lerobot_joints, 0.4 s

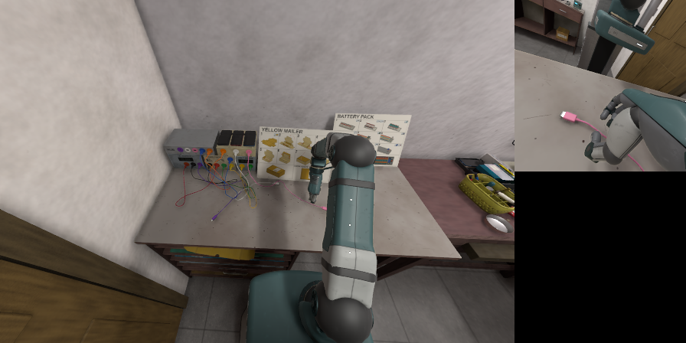R joints 8 51 83 80 -155, 508 -95 45, -3 -26 -97, -87 48 -10, 15, tips 18 26 106, 17 68 108, 7 44 74. Torso joints 625. Base. Camera 20 176 757, 68 3 -74, 4 -100 0
{"j1.pos": 8.4, "j2.pos": 50.7, "j3.pos": 83.5, "j4.pos": 79.5, "j5.pos": -154.5, "grip.pos": 16, "thumb_x.pos": 17.6, "thumb_y.pos": 25.7, "thumb_z.pos": 106.4, "index_x.pos": 17.3, "index_y.pos": 68.4, "index_z.pos": 107.8, "middle_x.pos": 6.6, "middle_y.pos": 43.7, "middle_z.pos": 74.1, "t1.pos": 625.5, "forward.pos": 0.0, "left.pos": 0.0, "turn_left.pos": 0.0}

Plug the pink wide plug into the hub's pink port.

{"j1.pos": 9.0, "j2.pos": 42.6, "j3.pos": 94.8, "j4.pos": 63.0, "j5.pos": -127.4, "grip.pos": 16, "thumb_x.pos": 17.6, "thumb_y.pos": 25.4, "thumb_z.pos": 106.4, "index_x.pos": 17.3, "index_y.pos": 68.5, "index_z.pos": 107.8, "middle_x.pos": 6.6, "middle_y.pos": 43.7, "middle_z.pos": 74.2, "t1.pos": 625.5, "forward.pos": 0.0, "left.pos": 0.0, "turn_left.pos": 0.0}
